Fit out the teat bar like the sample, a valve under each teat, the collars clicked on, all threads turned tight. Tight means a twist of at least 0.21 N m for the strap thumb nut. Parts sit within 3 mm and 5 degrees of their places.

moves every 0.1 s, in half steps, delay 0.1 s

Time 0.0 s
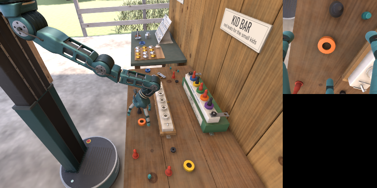C539 R493667406500600500600500490148t500416653i573542653m427542653e450584412

hold
Rt500506500i495497500m505497500
R500500500500502500500t500512500i490494500m510494500
R500500500500504500500i490494500m510494500
Rt500509500i491495500m509495500
Rt500506500i491495500m509495500
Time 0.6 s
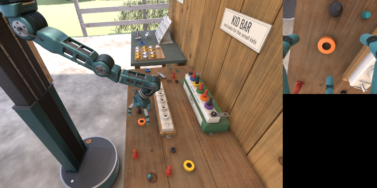C539 R493667406500600500599500489126t500428653i562536653m438536653e450584412

Rt500505500i491495500m509495500
Rt500505500i491495500m509495500
Rt500507500i491495500m509495500
Rt500508500i490495500m510495500
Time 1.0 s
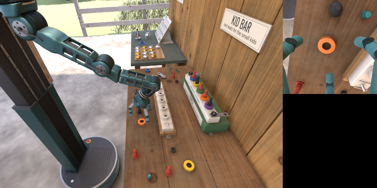C539 R493667406500600500599500489106t500435653i551530653m449530653e450584412

R501500497t500508500i490494500m510494500
R503502492503496496500t500508500i490494500m510494500
R505502484505494493500t500508500i490494500m510494500
R508504476506490490500t500508500i490494500m510494500
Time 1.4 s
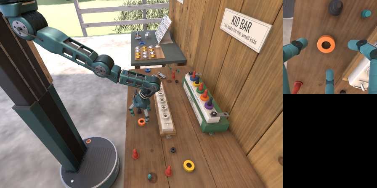C539 R494667404502600502600498491081t500445653i540523653m460523653e449585410

R512504465508486485500t500508500i489494500m511494500
R512506456511484481500t500511500i489494500m511494500
R510504448510480479500t500512500i489494500m511493500
R506500439509476478500t500512500i494496500m505497500
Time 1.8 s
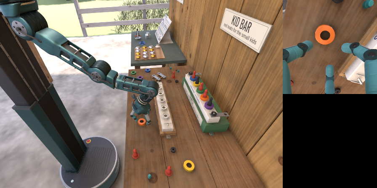C539 R497668395515598510599485503054t500457653i528516653m472516653e444590405

R498498432508472476500t500513499i495497499m505497499
R489494428505470475500t500513499i496498499m504498499
R477490422501466475500t500504499i494496498m507496498
R462488418497462477500t500514494i478487489m522487489
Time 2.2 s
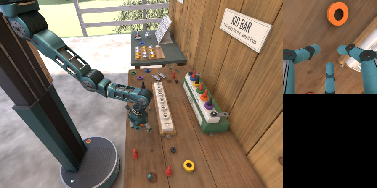C539 R495667380529594520591467524036t500472652i522513652m478513652e434599398

R448484418494460479500t500503500i499500500m501500500
R435482418489460483500t500509497i491495496m509495496
R421480421487460487500t500519492i482490488m518490488
R407478425483460493500t500498502i508504503m492504503
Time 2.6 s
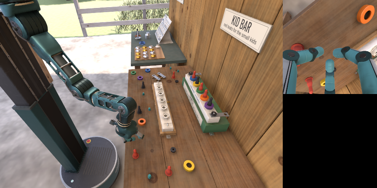C539 R481663361535591524574458552008t500483648i509505646m491505646e419607394

R397476432480460496500
R390474441479462502500
R385474448479464506500
R382474456478466511500
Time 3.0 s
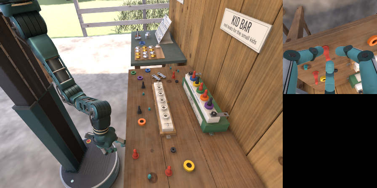C539 R456657347528594519555468577031t500476652i521512652m479512652e405614395

R381472463478470515500
R387472471481474516500
R396472480482478518500
R403474485485482519500
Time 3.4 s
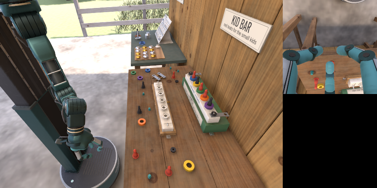C539 R431651340515599509541486590033t500475652i521512652m479512652e394618400

R415476491487486518500
R428478495490488516500
R445482498493490512500
R462486499494494510500
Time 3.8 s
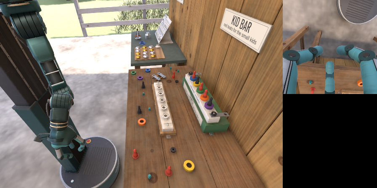C539 R414646338503600501533498594033t500475652i521512652m479512652e389620404

R478492500
R494498501499500503500
R500500500
hold
